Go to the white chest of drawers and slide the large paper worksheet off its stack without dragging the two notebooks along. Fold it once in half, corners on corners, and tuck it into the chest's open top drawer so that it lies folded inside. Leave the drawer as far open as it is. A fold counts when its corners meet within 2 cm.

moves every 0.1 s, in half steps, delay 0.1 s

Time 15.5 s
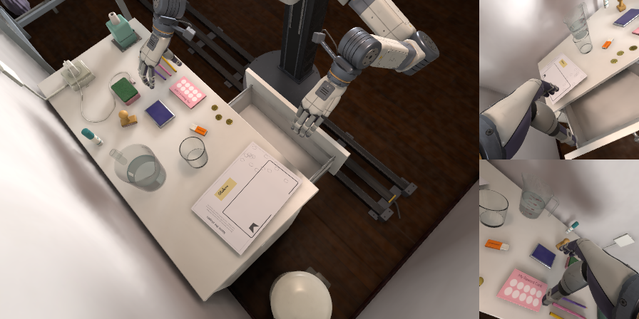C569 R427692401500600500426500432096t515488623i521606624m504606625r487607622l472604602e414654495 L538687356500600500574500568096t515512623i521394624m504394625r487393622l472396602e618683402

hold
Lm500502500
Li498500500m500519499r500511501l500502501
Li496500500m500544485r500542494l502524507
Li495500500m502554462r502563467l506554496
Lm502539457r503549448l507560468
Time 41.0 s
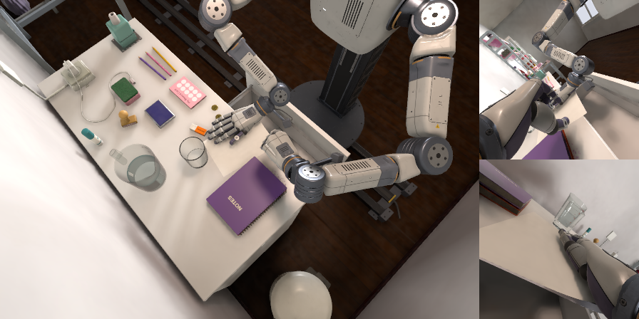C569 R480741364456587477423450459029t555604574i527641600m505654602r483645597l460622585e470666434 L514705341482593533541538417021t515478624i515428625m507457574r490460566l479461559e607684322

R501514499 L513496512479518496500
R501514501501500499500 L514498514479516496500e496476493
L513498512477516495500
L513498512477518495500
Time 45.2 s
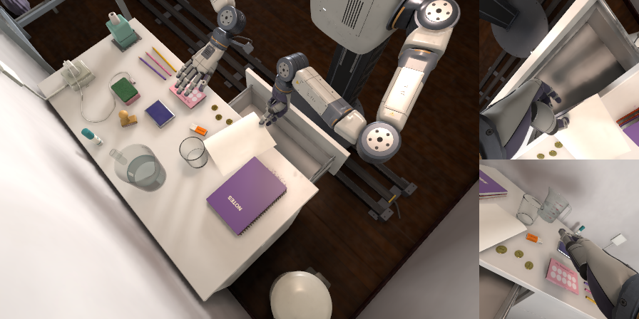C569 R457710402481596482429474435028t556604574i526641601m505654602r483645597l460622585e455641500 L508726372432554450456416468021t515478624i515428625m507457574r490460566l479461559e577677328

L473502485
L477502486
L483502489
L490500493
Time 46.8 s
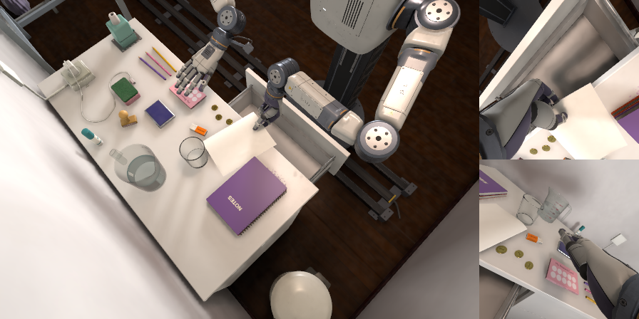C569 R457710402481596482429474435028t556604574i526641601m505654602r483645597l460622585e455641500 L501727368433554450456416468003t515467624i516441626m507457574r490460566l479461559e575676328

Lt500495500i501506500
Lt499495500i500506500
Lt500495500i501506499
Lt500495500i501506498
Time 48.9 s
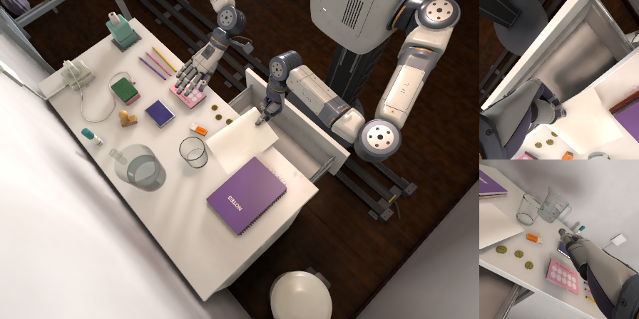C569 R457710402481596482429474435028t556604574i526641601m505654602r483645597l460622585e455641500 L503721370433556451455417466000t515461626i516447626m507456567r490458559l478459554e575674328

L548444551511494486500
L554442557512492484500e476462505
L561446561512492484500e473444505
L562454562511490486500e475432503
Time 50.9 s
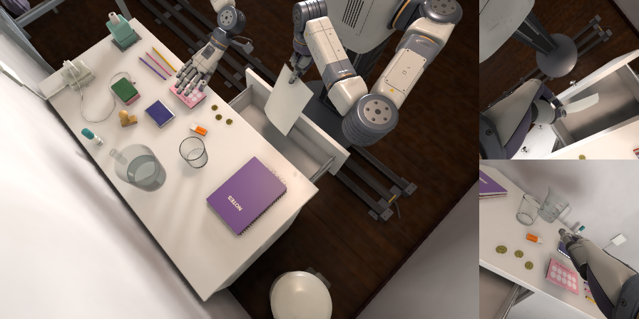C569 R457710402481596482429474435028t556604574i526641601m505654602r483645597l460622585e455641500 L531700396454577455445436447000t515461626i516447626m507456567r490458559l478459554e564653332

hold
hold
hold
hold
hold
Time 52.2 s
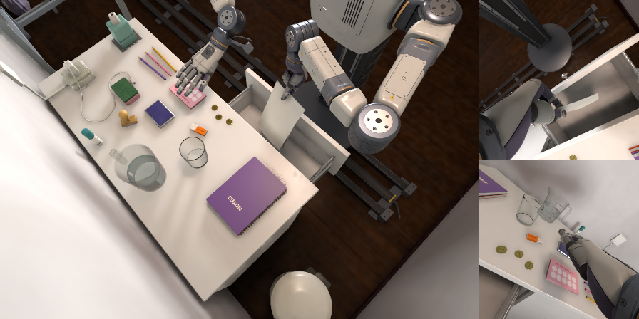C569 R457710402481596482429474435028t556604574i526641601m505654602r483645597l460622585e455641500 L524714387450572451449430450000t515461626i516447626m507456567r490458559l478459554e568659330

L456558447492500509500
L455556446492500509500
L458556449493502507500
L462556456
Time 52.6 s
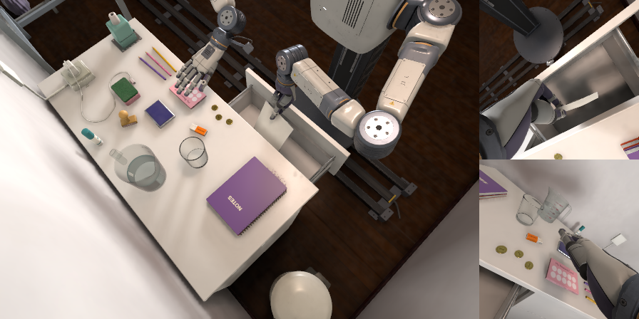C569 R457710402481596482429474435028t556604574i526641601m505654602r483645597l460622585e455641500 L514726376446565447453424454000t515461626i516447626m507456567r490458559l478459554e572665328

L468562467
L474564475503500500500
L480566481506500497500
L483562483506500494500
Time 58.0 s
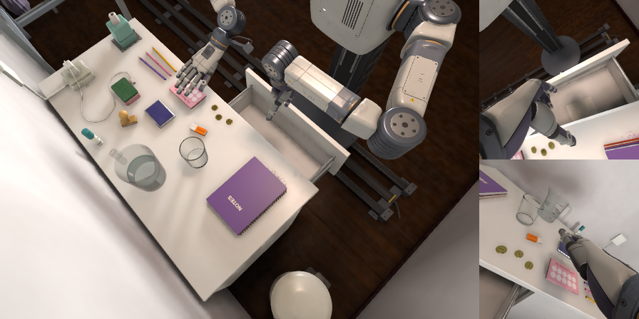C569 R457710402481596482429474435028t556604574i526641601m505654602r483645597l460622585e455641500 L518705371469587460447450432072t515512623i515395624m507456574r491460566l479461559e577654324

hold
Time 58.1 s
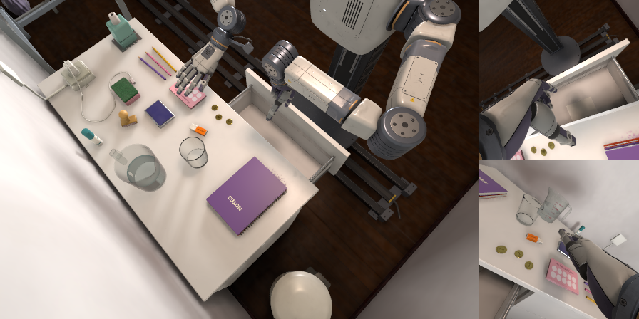C569 R457710402481596482429474435028t556604574i526641601m505654602r483645597l460622585e455641500 L518705371469587460447450432072t515512623i515395624m507456574r491460566l479461559e577654324

hold
hold
hold
hold
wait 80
done
